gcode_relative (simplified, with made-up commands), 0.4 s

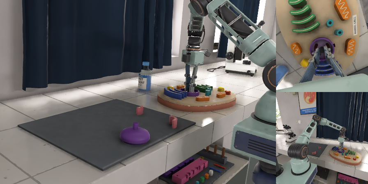R 509 -267 73, 0 0 -100, -96 27 0, 19. Base. Camera -204 952 400, 63 -73 -25, -75 -66 5

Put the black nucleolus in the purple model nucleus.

G91 G1 X0.3 Y0.2 Z-5.6 A0.0 B0.0 C0.0 S9.2
